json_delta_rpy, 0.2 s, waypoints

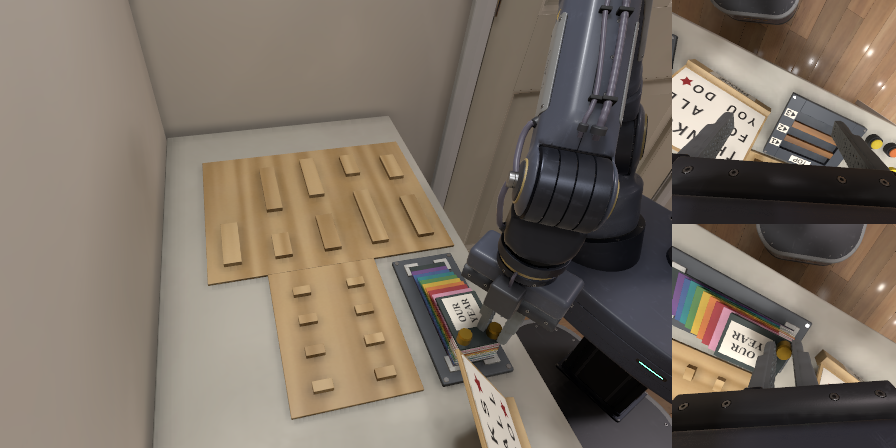R 393 -80 67, -1 0 -100, -22 97 0, 17. L 459 183 196, 0 0 -100, 0 100 0, 110. Base. Camera 747 60 551, -42 -58 -70, -83 56 3

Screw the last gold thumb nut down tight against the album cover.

{"right": {"position": {"x": 0.0, "y": 0.0, "z": 0.6}, "rotation": {"roll": -0.3, "pitch": -0.3, "yaw": -52.8}, "grip": 0.11}, "left": {"position": {"x": 0.3, "y": -0.5, "z": 0.1}, "rotation": {"roll": 0.0, "pitch": -0.1, "yaw": 0.0}}, "base": {"forward": 0.1, "left": 0.0, "turn_left": 0.0}}
